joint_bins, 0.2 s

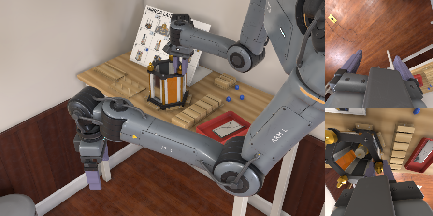R joints 3 9 41 86 50 -96 24, 290 -588 176, 0 0 -100, -90 43 0, 26. L joints 16 -6 -21 85 1 -103 21, 496 63 247, 0 0 -100, 0 -100 0, 94. Torso joints 656. Base. Camera 281 712 917, 6 -81 -58, -100 -5 -3

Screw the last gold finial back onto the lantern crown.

130 131 123 124 149 129 159 99 128 128 128 128 128 128 128 255 128 128 128 128
